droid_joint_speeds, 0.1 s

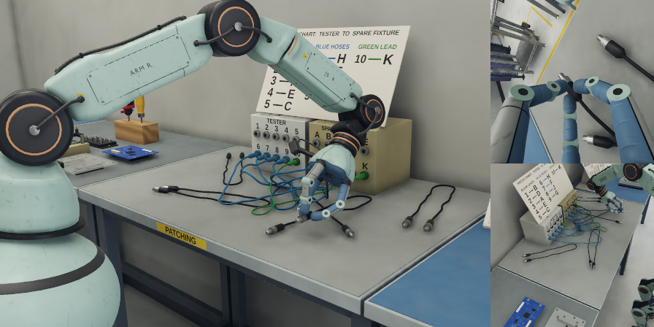R joints 21 55 66 -15 97 -20, 384 -242 53, -75 -3 -66, 66 2 -75, 11, tips 0 -15 145, 12 3 143, -13 3 144. Torso joints 272. Base. Camera -370 -846 415, 67 69 -26, 71 -70 -4

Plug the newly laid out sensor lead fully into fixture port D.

[-0.03, -0.12, 0.08, -0.04, -0.02, -0.04, 1.00, 0.000, 0.012, 0.007, 0.000, 0.000, 0.000, 0.000, 0.000, 0.000, 0.000, 0.000, 0.000, 0.00]
